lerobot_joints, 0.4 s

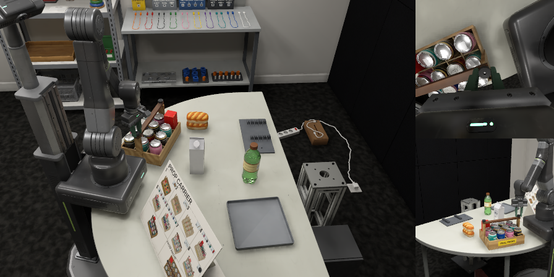R joints -98 16 133 0 31 119, 94 220 189, 0 0 -100, -35 -94 0, 25. Torso joints 478. Base. Camera 649 -879 1184, -15 74 -65, 98 22 2
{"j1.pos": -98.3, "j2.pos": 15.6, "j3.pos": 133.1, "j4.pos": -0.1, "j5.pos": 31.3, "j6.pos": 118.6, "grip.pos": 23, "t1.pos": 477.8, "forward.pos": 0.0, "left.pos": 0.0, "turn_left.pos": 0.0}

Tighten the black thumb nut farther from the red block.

{"j1.pos": -98.4, "j2.pos": 15.6, "j3.pos": 133.1, "j4.pos": -0.1, "j5.pos": 31.3, "j6.pos": 137.9, "grip.pos": 15, "t1.pos": 477.8, "forward.pos": 0.0, "left.pos": -0.1, "turn_left.pos": 0.0}
